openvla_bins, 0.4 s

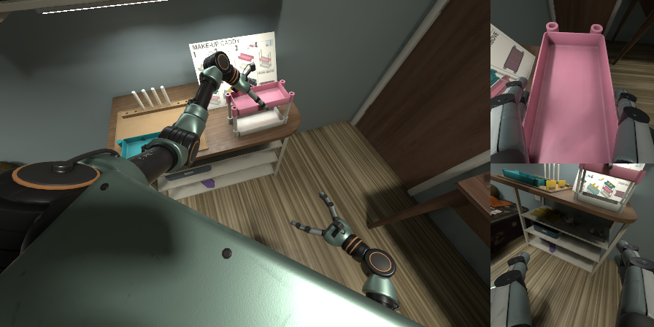R 234 168 647, -54 -47 69, 74 -66 13, 126, tips 0 -75 146, 12 74 147, -12 74 147. L 59 -297 773, 66 16 73, 34 81 -48, 126, tips 0 75 146, 12 -74 147, -12 -74 147. Base. Camera 677, 0 -52 -86

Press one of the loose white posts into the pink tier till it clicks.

128 128 128 128 128 128 255 128 128 128 128 128 128 128 128 128 125 110 103 128 126 123 255 128 126 128 128 130 128 128 130 128 128 128 128
